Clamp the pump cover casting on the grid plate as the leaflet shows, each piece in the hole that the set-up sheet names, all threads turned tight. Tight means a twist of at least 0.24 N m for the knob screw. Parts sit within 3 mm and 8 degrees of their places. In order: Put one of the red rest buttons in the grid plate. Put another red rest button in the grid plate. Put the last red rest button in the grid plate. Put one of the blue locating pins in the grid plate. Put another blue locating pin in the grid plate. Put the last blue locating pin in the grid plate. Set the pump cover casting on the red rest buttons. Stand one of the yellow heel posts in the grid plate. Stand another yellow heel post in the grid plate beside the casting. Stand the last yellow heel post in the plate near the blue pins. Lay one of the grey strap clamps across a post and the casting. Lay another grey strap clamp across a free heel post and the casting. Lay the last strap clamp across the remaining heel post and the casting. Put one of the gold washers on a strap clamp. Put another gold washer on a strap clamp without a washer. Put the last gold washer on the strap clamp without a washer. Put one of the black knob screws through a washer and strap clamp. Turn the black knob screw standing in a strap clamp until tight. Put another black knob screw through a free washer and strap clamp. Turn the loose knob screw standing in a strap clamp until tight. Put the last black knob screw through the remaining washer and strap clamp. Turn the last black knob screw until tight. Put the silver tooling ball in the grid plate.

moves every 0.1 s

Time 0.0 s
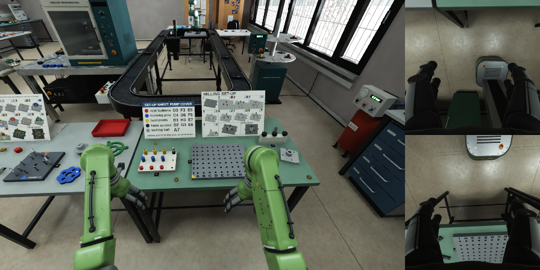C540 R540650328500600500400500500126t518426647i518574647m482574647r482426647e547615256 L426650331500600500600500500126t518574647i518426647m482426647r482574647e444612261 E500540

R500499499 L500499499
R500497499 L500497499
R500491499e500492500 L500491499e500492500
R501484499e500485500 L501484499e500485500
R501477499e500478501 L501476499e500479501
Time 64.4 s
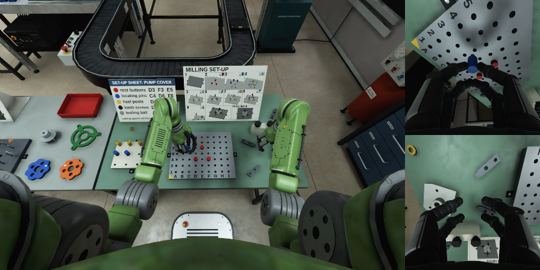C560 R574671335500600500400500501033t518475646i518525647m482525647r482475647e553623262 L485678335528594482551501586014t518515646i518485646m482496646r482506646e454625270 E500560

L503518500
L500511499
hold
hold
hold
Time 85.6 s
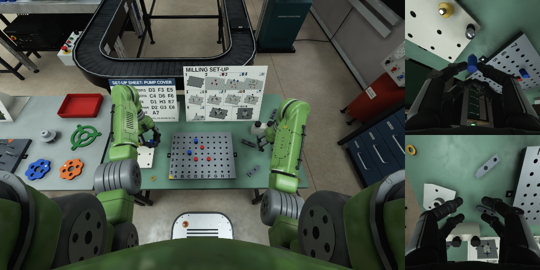C560 R575671335500600500400500501033t518475646i518525647m482525647r482475647e553623262 L442672341520594472579501561014t518514647i518484647m482495646r482506646e445612282 E500560

L563500508500508499500
L563500508500508499500
L563500508501508499500
L563499508501508499500
L563499508501508499500
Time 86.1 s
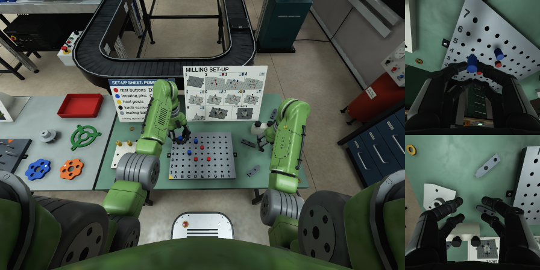C560 R574671335500600500400500501033t518475646i518525647m482525647r482475647e553623262 L475672345516594469588501548014t518514647i518484647m482495646r482506646e457613288 E500560

L562500508501507499500
L561504508501507499500
L555508507501507499500
L538516505501505499500
L518522502e510500509
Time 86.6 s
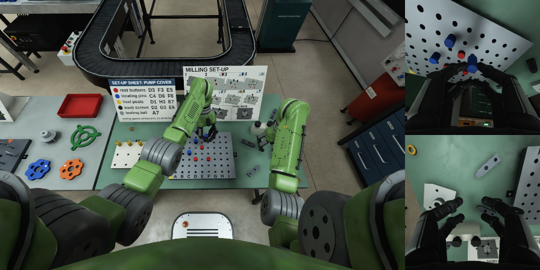C560 R574671335500600500400500501033t518475646i518525647m482525647r482475647e553623262 L507677349511594467594501535014t518514647i518484647m482495646r482506646e471611298 E500560

Re500498501 L505520500501500499500e503503504
L499513499e500503501
L498507499e499503500
hold
hold
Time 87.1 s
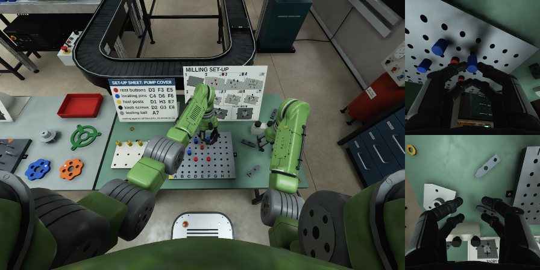C560 R574671335500600500400500501033t518475646i518525647m482525647r482475647e553623262 L509683349512594467594500534014t518514647i518484647m482495646r482506646e472612299 E500560

hold
hold
hold
L497499498
hold
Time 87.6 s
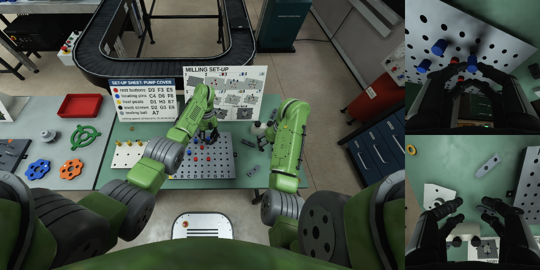C560 R574671335500600500400500501033t518475646i518525647m482525647r482475647e553622262 L509683349512594468594500535014t518514647i518484647m482495646r482506646e471612299 E500560

hold
hold
hold
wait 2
L500500500
L500502500
